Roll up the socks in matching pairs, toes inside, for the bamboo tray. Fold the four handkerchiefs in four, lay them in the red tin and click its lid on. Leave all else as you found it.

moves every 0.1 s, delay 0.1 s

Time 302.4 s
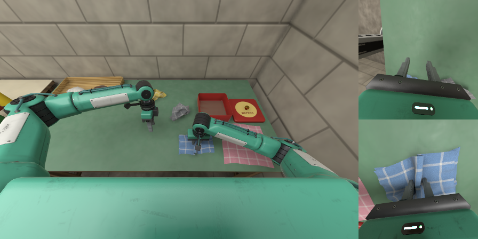C554 R523662325500600499400500499025e611619295 L461637338500597474499526597045e378576313 E500554

hold
R501502499500500500495
hold
hold
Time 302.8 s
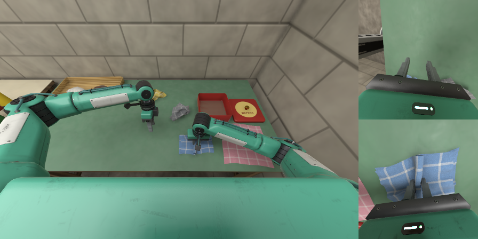C554 R523662325500600499400500499018e611619295 L461637338500597474499526597045e378576313 E500554

hold
R501502499500500500492
hold
hold
hold
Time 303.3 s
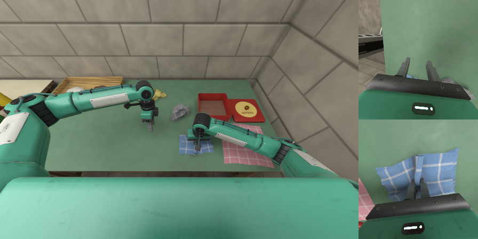C554 R524662325500600499400500499012e611619295 L461637338500597474499526597045e378576313 E500554

R500502499500500499494
R500502499500500499494
R500502499500500500495
R500502499500500500495
